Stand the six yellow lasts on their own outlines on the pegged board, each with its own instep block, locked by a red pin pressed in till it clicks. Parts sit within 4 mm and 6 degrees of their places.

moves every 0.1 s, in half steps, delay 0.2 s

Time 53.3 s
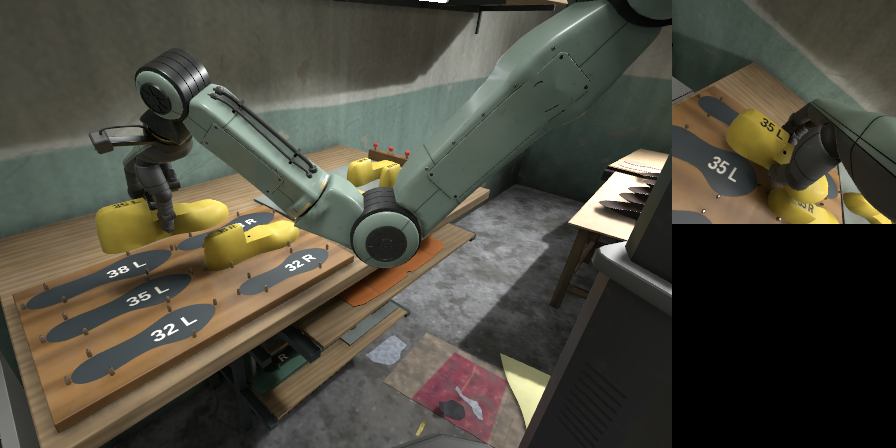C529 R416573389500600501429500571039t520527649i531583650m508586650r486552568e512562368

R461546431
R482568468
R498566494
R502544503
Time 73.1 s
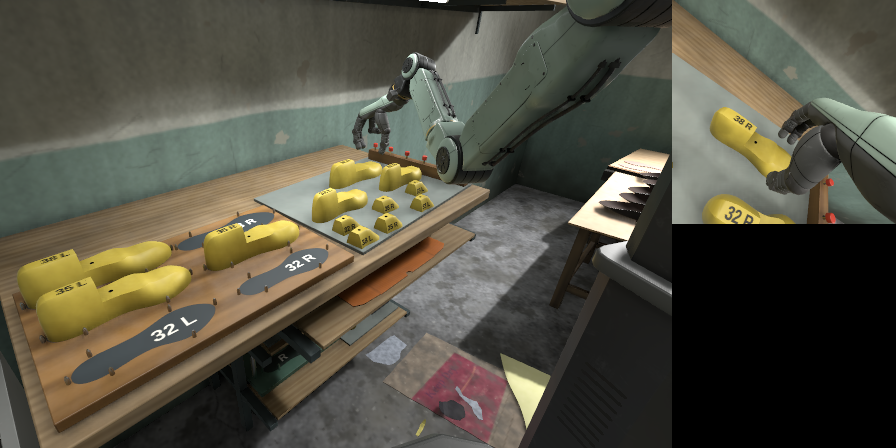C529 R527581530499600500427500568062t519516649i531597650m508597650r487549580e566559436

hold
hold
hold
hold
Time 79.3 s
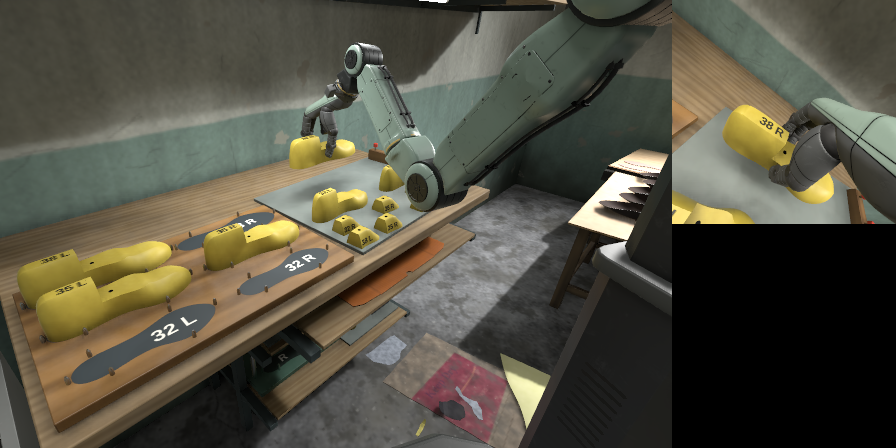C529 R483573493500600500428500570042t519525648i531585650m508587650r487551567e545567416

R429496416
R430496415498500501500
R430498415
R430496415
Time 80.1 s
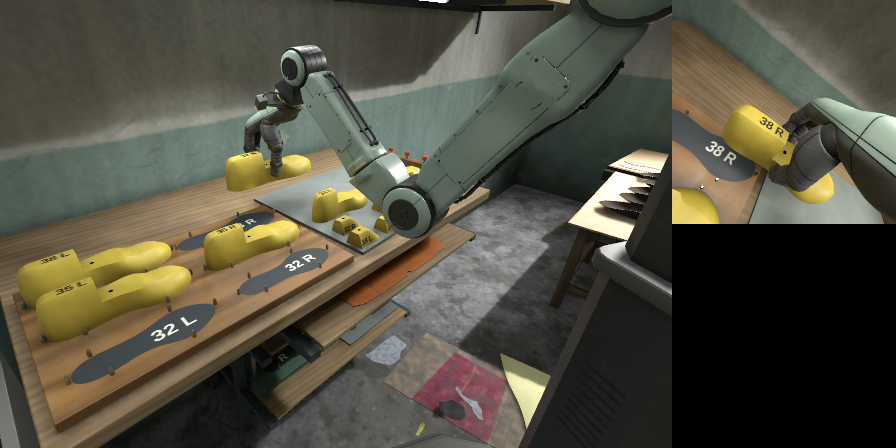C529 R452573456500600500429500571042t519525648i531585650m508587650r487551567e531569398

R433514418
R445534434
R468562462
R488570484
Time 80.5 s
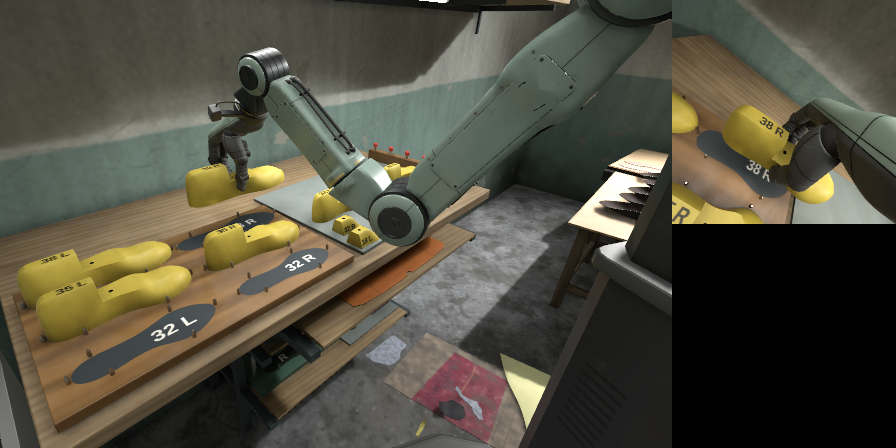C529 R437576437501600500430501571042t519525648i531585650m508587650r487551567e525568390

R500556497
R503532500500500503500
R503516500
R501504502
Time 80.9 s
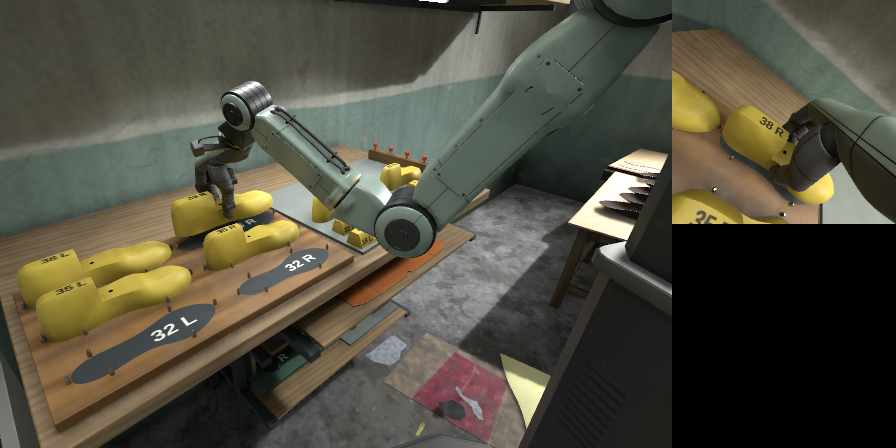C529 R434590434501600500430501571042t519525649i531585650m508587650r487551567e530571387

R501498502
hold
hold
hold
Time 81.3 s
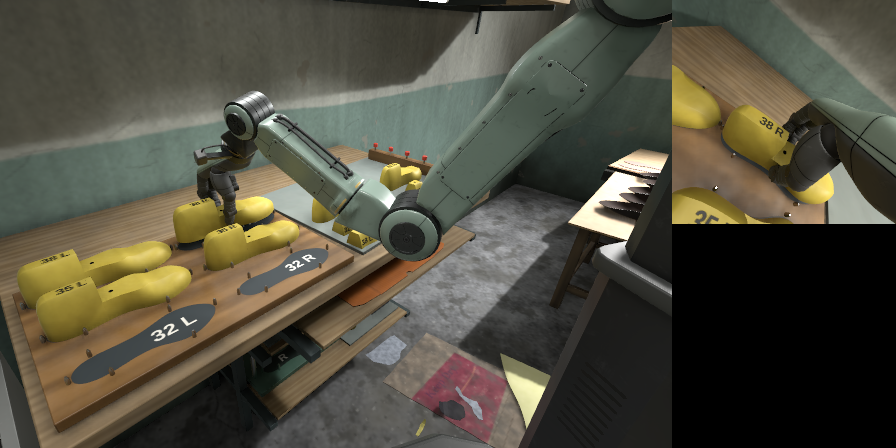C529 R434592434500600499430500571042t519525649i531585650m508587650r487551567e530572387

hold
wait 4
R500502500499502498500
R500510503499504498500
R500514503
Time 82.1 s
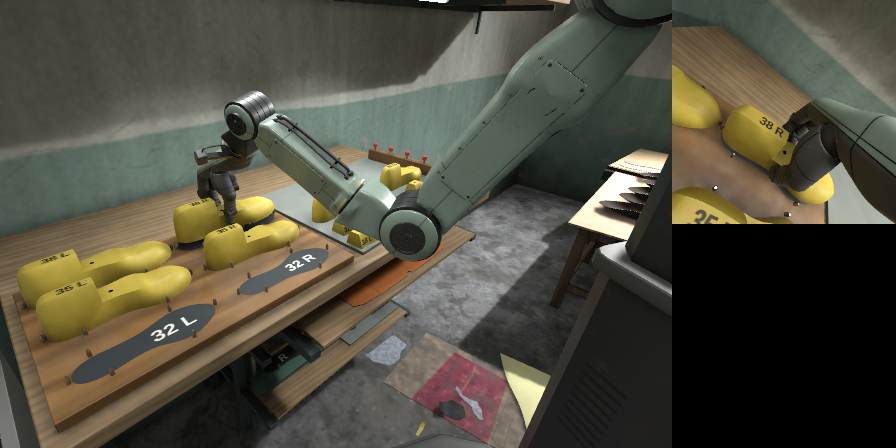C529 R434592434500600499430501572042t520525649i531585650m508587650r487551567e530572387

R500512500
R502510499
R502510499
R502506499t502538488i498480495m499481494
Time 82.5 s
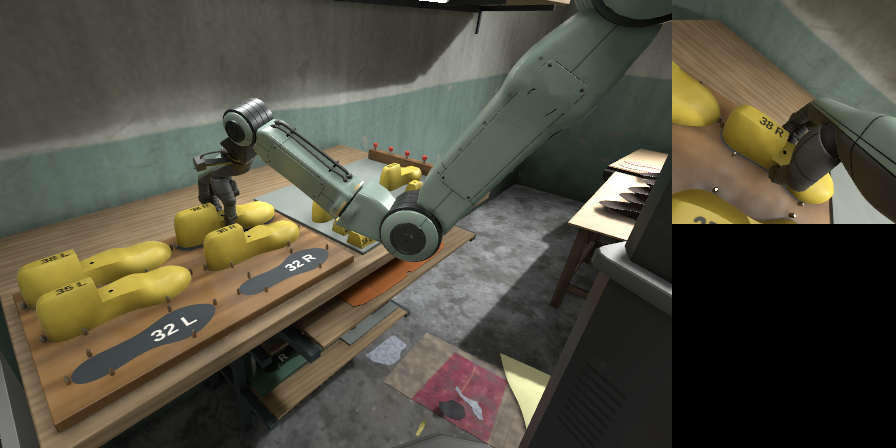C529 R434595434501600499431501572042t519525649i531585650m508587650r487551567e531572387

hold
hold
R500498500t502529492i499485496m499485495
Rt501510498i500495499m500495499
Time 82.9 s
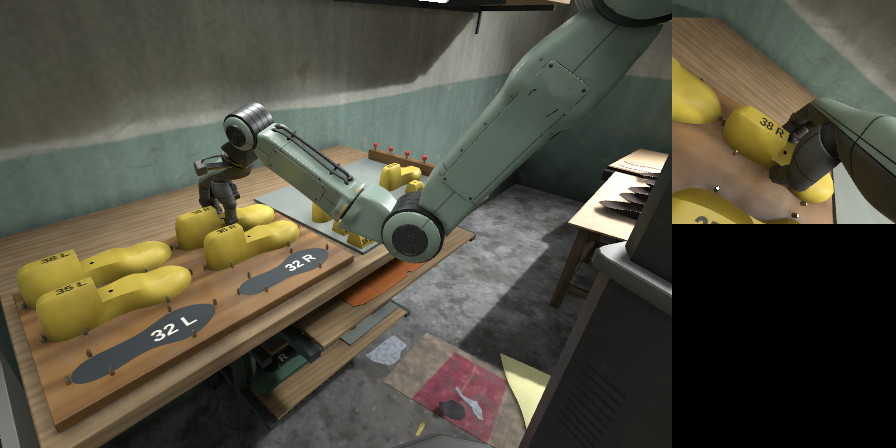C529 R434597434501600499431501572042t518525648i531585650m508588650r487551567e531572387

Rt501500500i500501500m501500500
Rt501500500m500501500
Rt501500500i500501500
R502496499i500501500m499501500
R502478499t500498500i500503500m500503500
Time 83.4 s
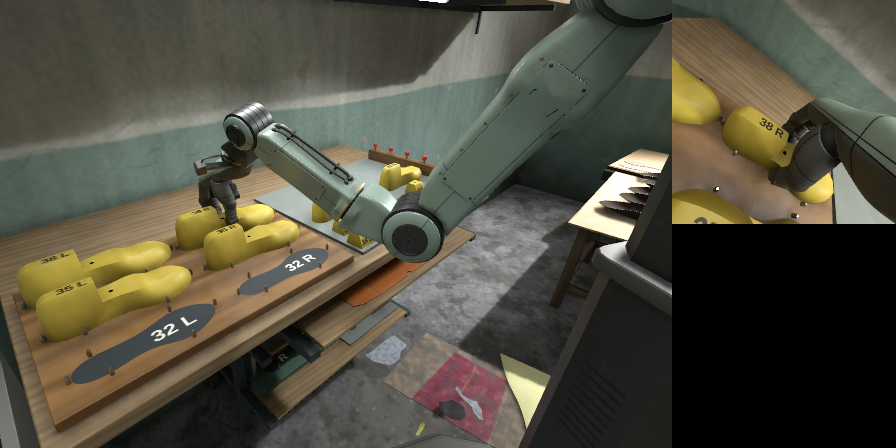C529 R434596434500600499431501572047t519523649i531587650m508590650r487551567e531572387

R503458500t500493500i500507500m500506500r500499504
R511434507t500495500m500505499r500498506
R524420514t500498500i500503500m500502499r500499506
R552432528m500499500r500499507
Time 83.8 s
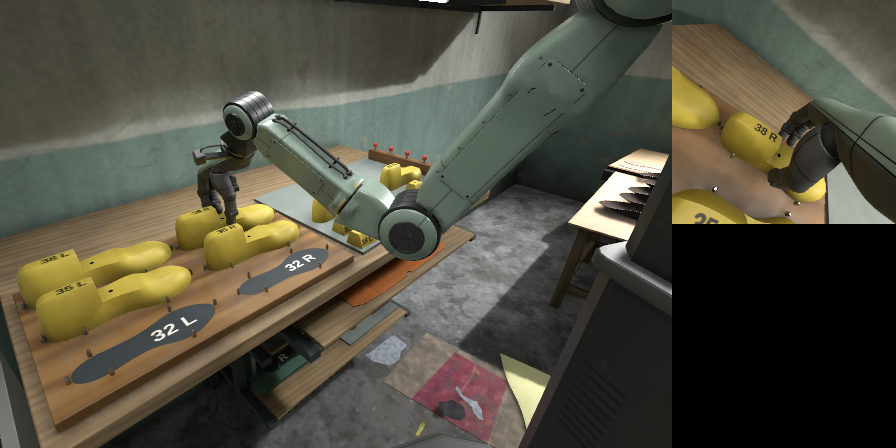C529 R435588435500600499431501572057t519518649i531593650m508595650r487550571e529571388

R579458542499498498500m500498500r500499506
R594482551499496498500r500499505
R598496553
R596500551502498499500
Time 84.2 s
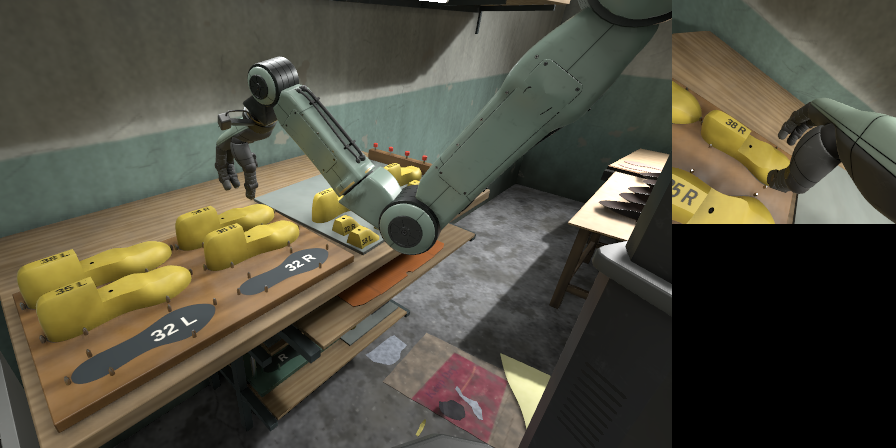C529 R450577443500600499430501571056t519518649i531594650m508594650r487549578e534572392

R596500551502498499500
R596502551
R596502551500498497500
R595502553502496499500
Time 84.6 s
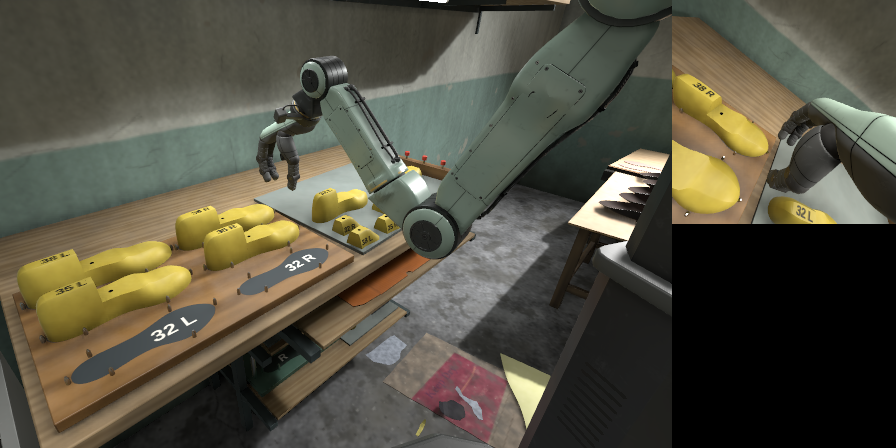C529 R471577454500600500429500570056t519518649i531594650m508593650r487549579e545576395

R594506551
R587510546500498500500
R575514540
R553516529
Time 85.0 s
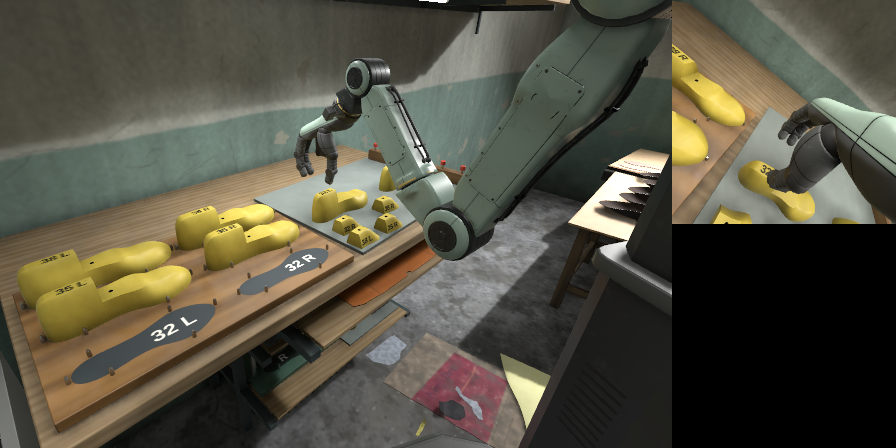C529 R491579465499600500427499568056t519518649i531594650m508593650r487549579e555579396

R532518518500500497500
R513514507
R504508502
hold
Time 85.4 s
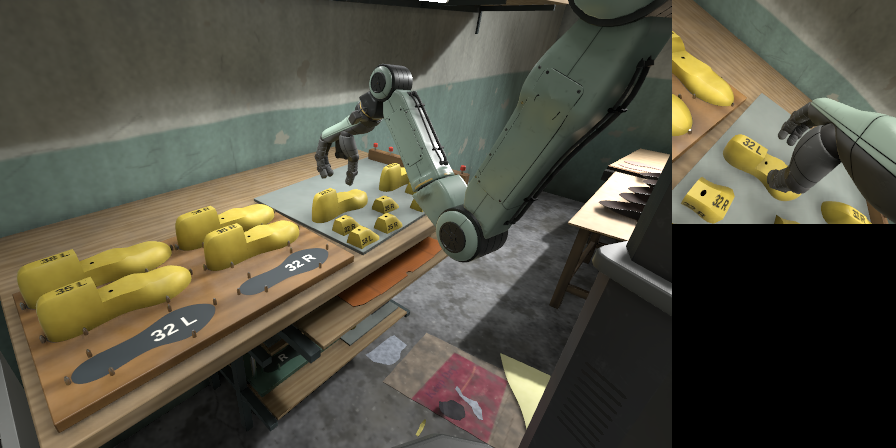C529 R499582470500600500427500568056t519518649i531594650m508593650r487549579e559580396

hold
hold
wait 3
R500514500
R499532498
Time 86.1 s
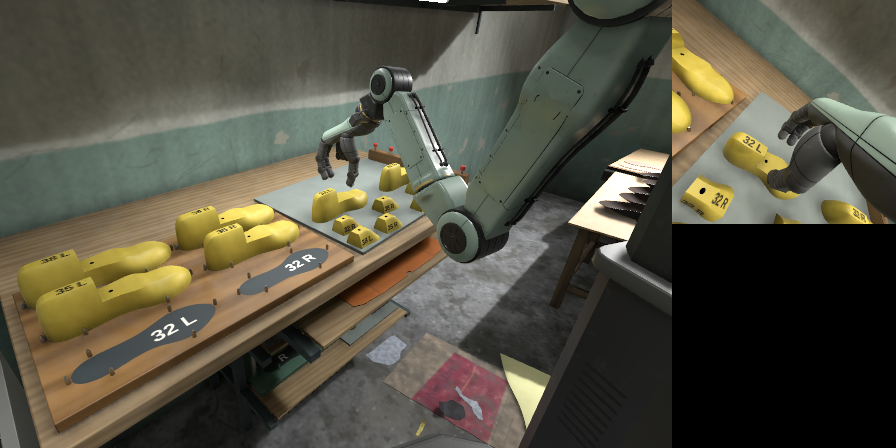C529 R500582470500600500427500568056t519518649i531594650m508593650r487549579e560580396

R499544498501498502500
R499550498
R500550500
R500546500500500500500
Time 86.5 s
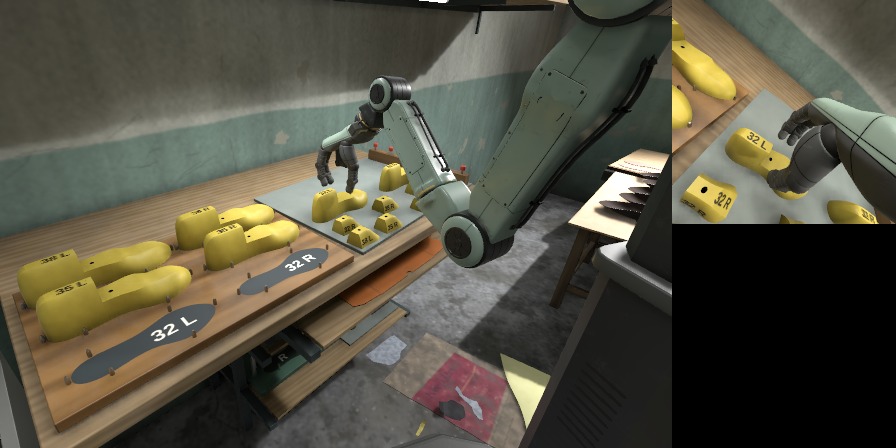C529 R499590470500600501426500568056t519518649i531594650m508593650r487549579e562581391

R500536500
R502524499
R500512500
R500504500
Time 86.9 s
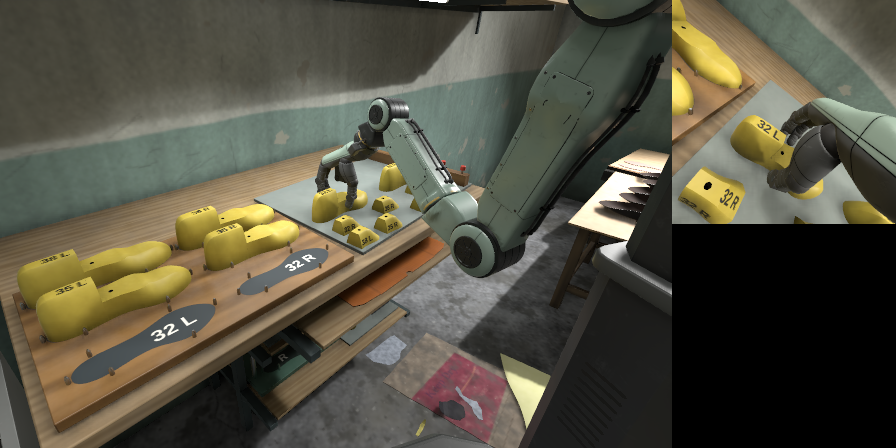C529 R499599470500600500426500568056t519518649i531594650m508593650r487549579e565582388

hold
hold
Rt501502500i500498500m500498500
Rt501505500i500494500m500495500
hold
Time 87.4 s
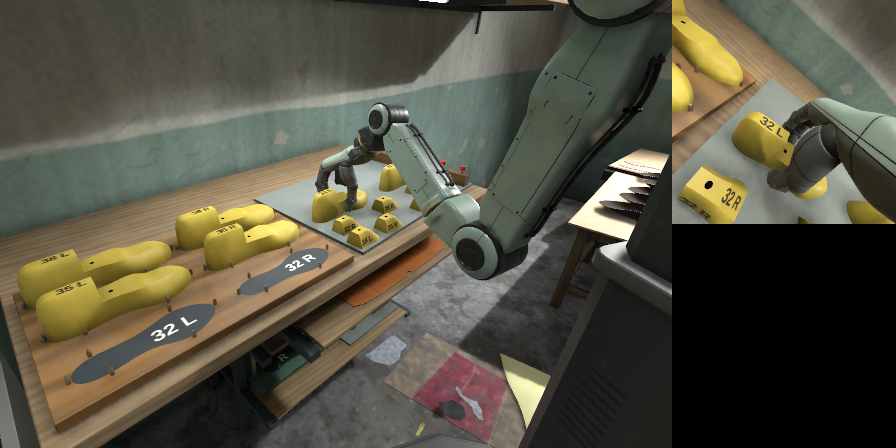C529 R499600470500600501426500568055t519519649i531593650m508593650r487549579e565582387

Rt500505500i500494500m500495500
Rt500504500i500494500m500495500
Rt500504500i500494500m501500500
Rt500504500i500494500m500501500
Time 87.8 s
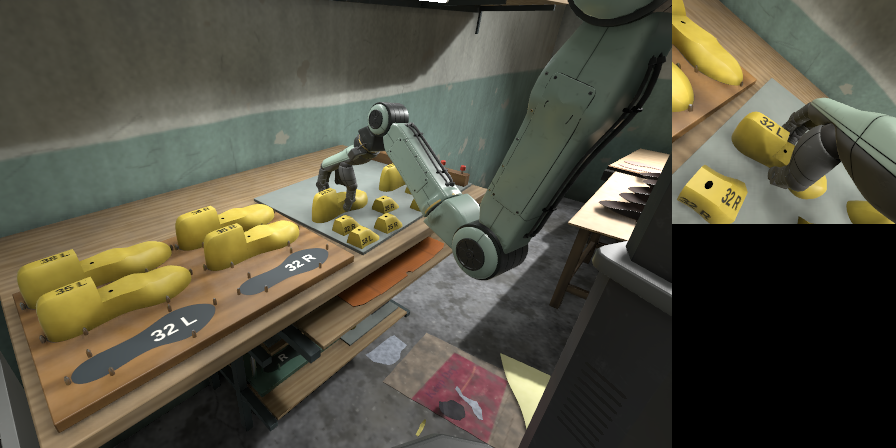C529 R499600470500600501426500568043t520525649i531586650m508588650r487549579e565582387

Rt499500500i500499500
Rt501512497i499492498m499492498r500500499
Rt502527493i498485496m499485496r500500496
R500496500t504537488i497480494m499481494
R500478500r500500496
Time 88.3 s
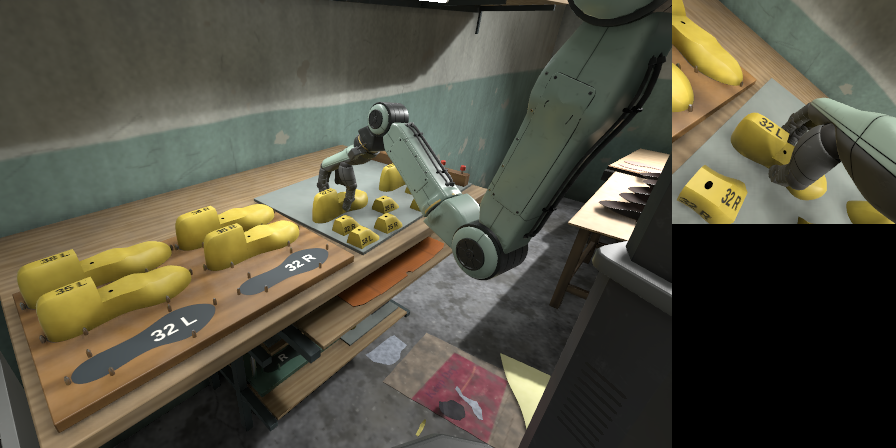C529 R499600470500600501426500568038t520527648i531583650m508586649r487549579e565582387

R500456500t504537488i498479494m500482494r500500497
R499426498r500500497
R495404494t503537487r500501497
R483404475
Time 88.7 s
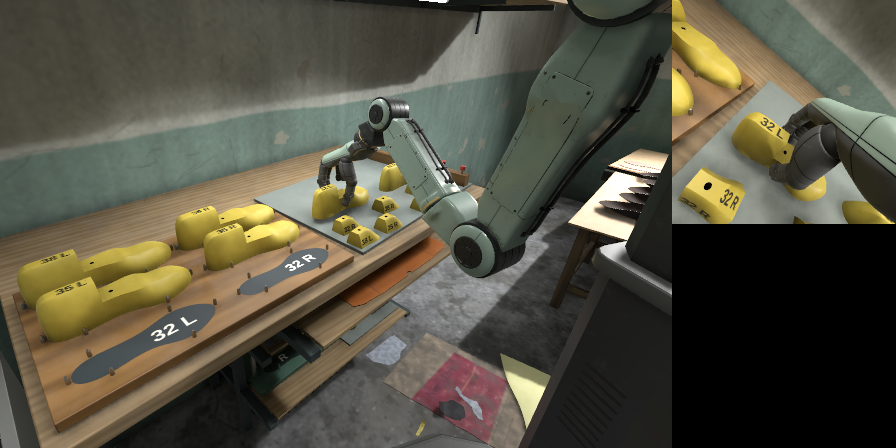C529 R499594469500600500426500568036t520528649i531582650m508584650r487549574e563581391

R469418451r500501497
R456446428
R445472414t504537487r500501497
R441490406497502500500
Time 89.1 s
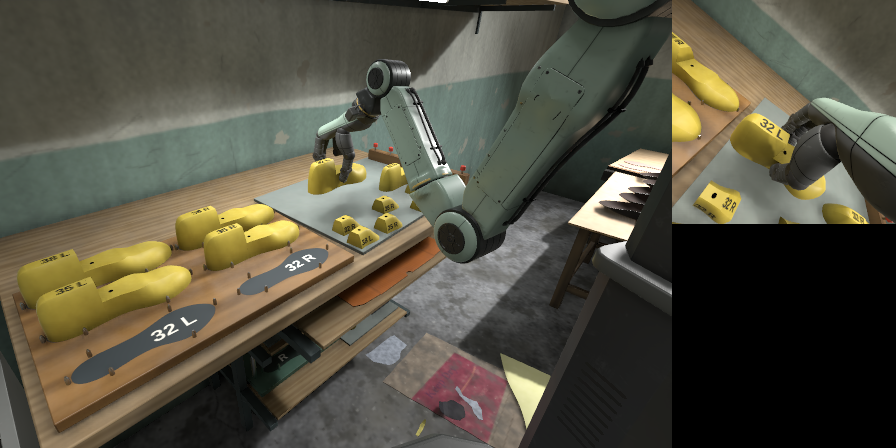C529 R495575462500600501427499568036t519528649i531581650m509584650r487550570e556579395

R443496408
R444498409
R444498409500500500500
R443498408
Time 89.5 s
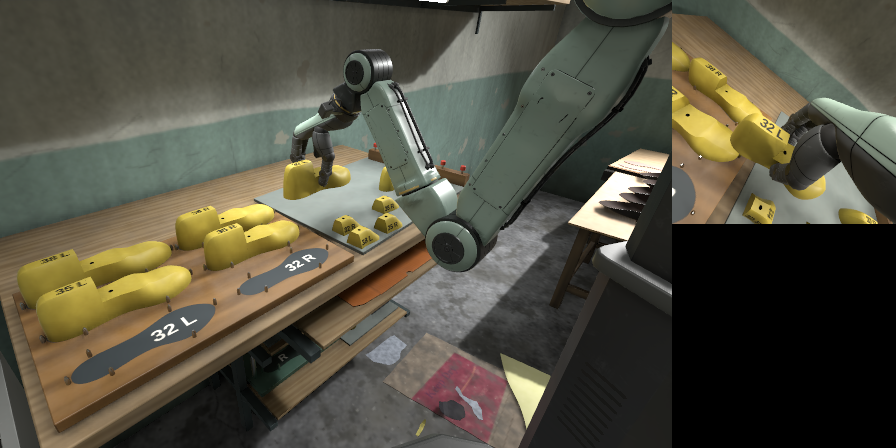C529 R482573442500600500427500569036t519528649i531581650m509584650r487551568e551580387

R443498408
R443498408498502501500
R444496409
R444496409
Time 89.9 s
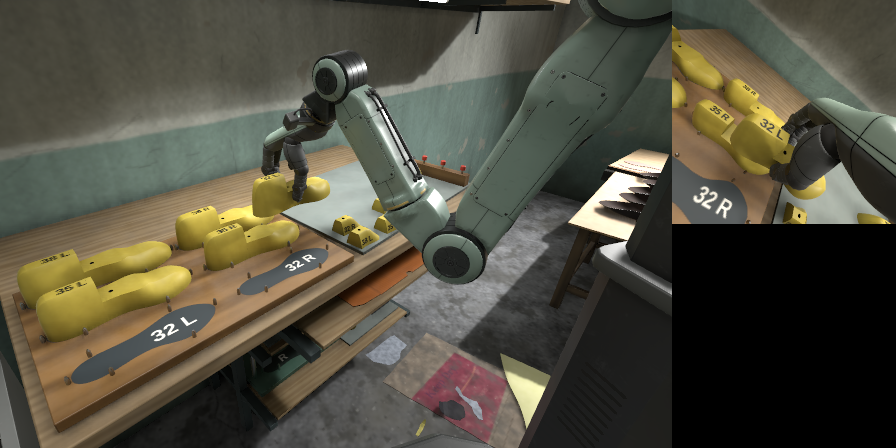C529 R469574422500600501428500569036t519528649i531581650m509584650r487551568e547580380

R443498408
R443498408
R444498409t505537487r500501500
R442496410498502501500
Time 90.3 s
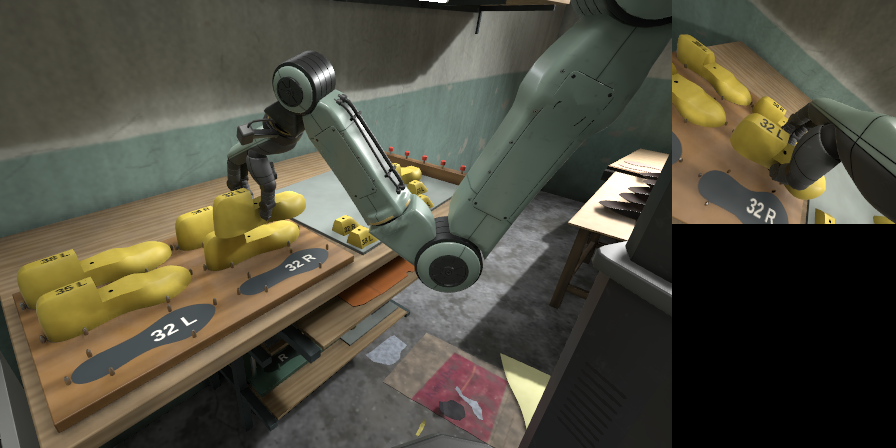C529 R457574401500600501428500570036t519528649i531581650m509584650r487551568e539578373

R442496410
R444496409
R444498406500500500500
R443498408
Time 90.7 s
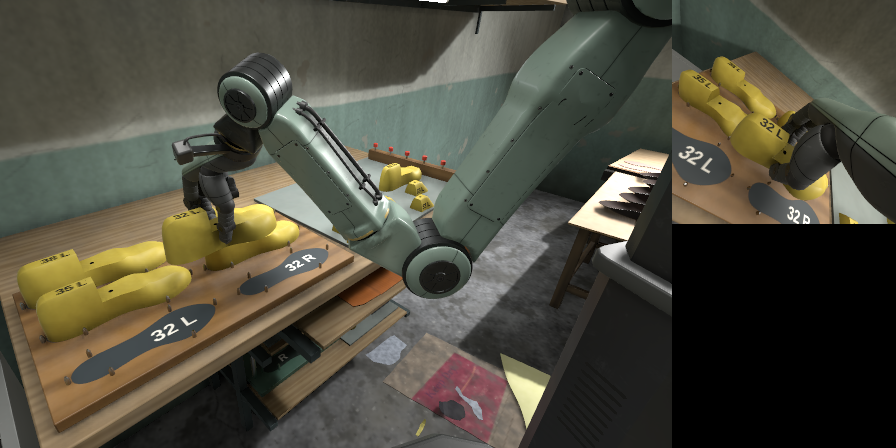C529 R444574381500600500429500571036t520528649i531582650m509584650r487552568e530574365

R444498409
R446508412
R450526420498500501500
R468552446
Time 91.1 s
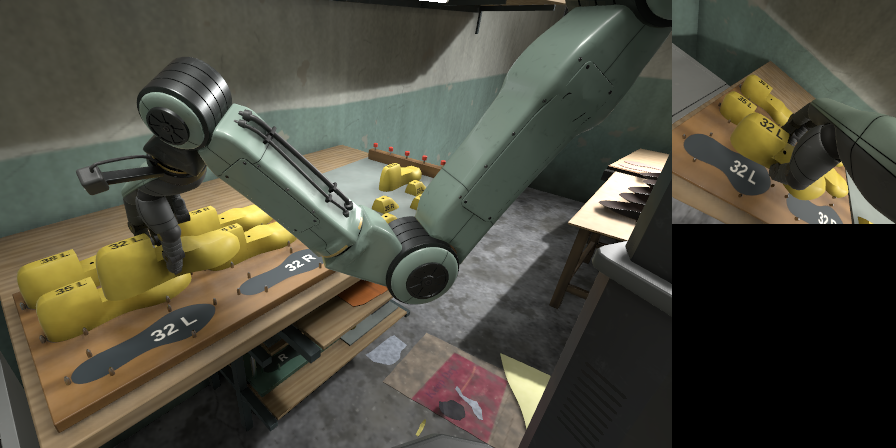C529 R431574361500600501429500571036t520528649i531582650m509584650r487552568e522568355

R486570476
R498562494
R501542502
R501522502
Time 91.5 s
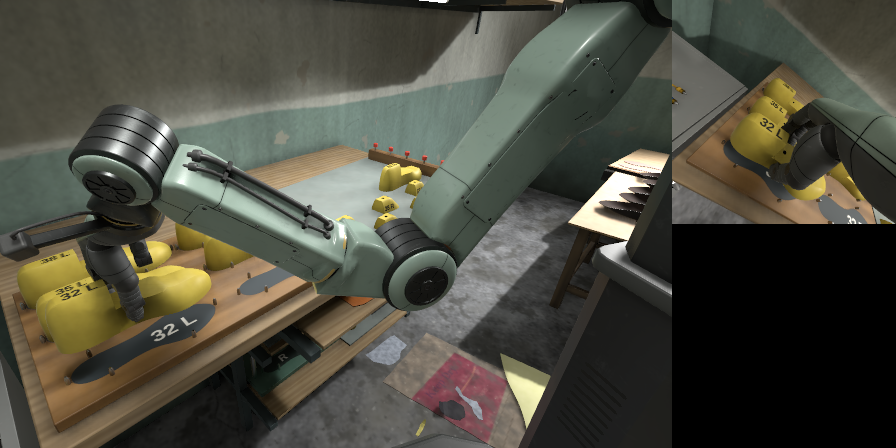C529 R425586350501600501429500571036t520528649i531582650m509584650r487552568e523569353

R501512502
hold
hold
hold
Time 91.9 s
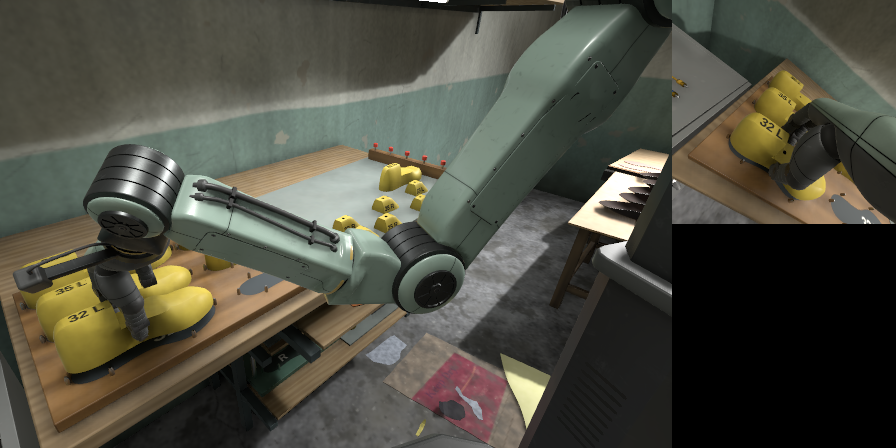C529 R425592350500600500429500571036t520528649i531582650m509584650r487552568e525570353

hold
hold
R501504502502502499500
R500510503502502496500
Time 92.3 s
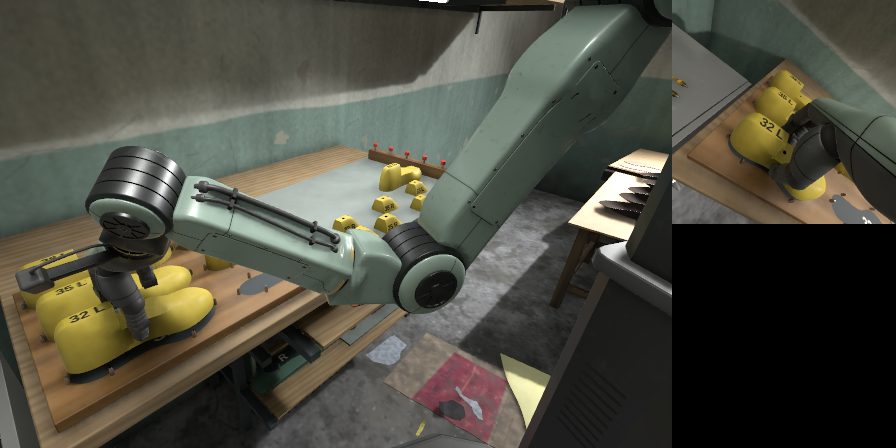C529 R425591351500600500429500571036t520528649i531582650m509584650r487552568e525570353

R500514503
R500512503502500499500
R501514502
R502512499
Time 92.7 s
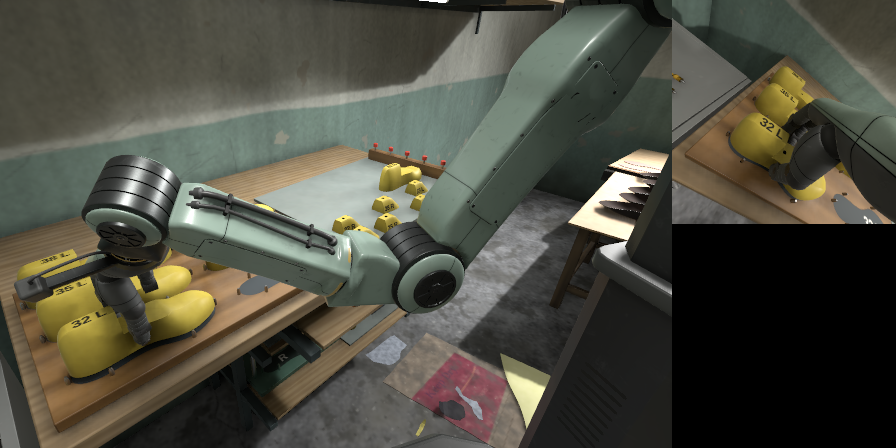C529 R424595351502600501430500571036t520528649i531582650m509584650r487552568e525570354

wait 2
R500500500t503529492i498485496m499487496
R500498500t501510498i499495499m500495499
Rt500499500i500501500m500501500
hold
Ri500501500m500501500
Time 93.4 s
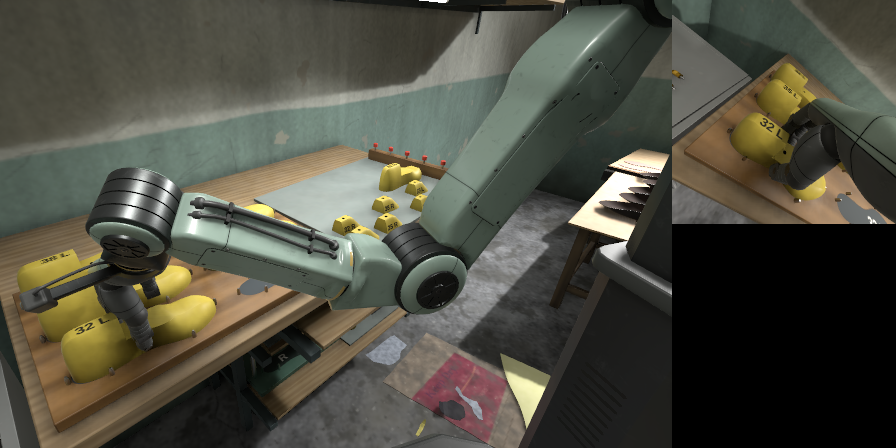C529 R425597351502600502430500571037t520527649i531582651m509585650r487552568e525570354

R500496500t500500499
R500480500t500498500i500503500m500503500
R501458502t500494500i500508500m500506500r500499503
R509432511t500492500i500510499m500509499r500497507
